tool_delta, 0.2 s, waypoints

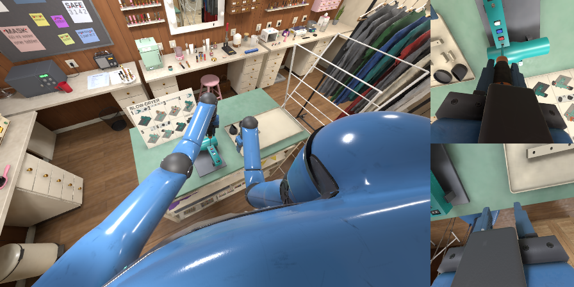R 163 739 457, 0 100 0, 91 0 42, 42. L -29 637 496, 0 100 0, -100 0 -1, 30. Base. Camera 860, 0 83 56, 100 0 0

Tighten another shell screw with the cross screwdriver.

R500500500 L500499497501501463470 B500500500
